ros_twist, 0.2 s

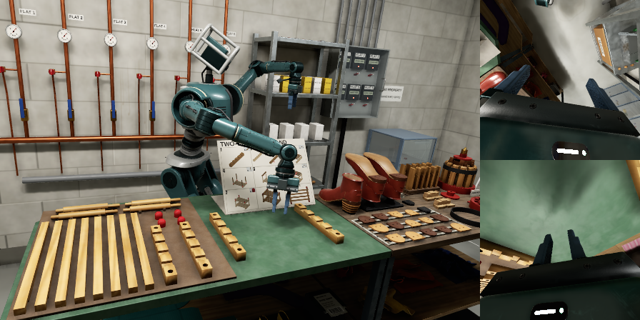R 533 -432 78, 3 -26 -97, 99 12 0, 30. L 390 334 363, 0 0 -100, 0 100 0, 110. Base. Camera 738 -1516 578, -31 91 -28, 94 34 7

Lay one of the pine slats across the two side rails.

right_twist: {linear: {x: -0.132, y: -0.115, z: 0.007}, angular: {x: 0.18, y: 0.01, z: -0.70}}
right_gripper: {position: 0.030}
left_twist: {linear: {x: 0.000, y: 0.000, z: 0.000}, angular: {x: 0.00, y: 0.00, z: 0.00}}
left_gripper: {position: 0.110}
cmd_vel: {linear: {x: 0.000, y: 0.000}, angular: {z: 0.00}}
